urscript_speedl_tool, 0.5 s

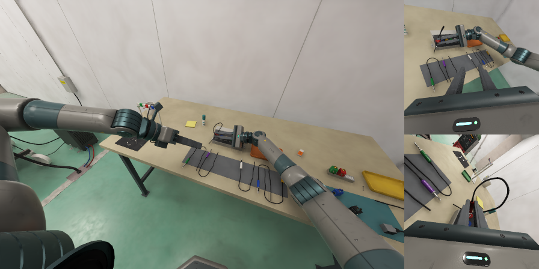R 91 572 656, -85 28 45, 14 -70 70, 12. L -28 398 392, 75 61 25, 60 -48 -64, 40. Camera 663, 0 66 75, 100 0 0

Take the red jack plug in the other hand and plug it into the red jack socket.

speedl(in_tool([-0.015, 0.001, 0.004, 0.09, -0.01, -0.03]), a=5) # right
rq_move(255) # right
speedl(in_tool([0.000, 0.000, 0.000, 0.00, 0.00, 0.00]), a=5) # left
rq_move(175) # left
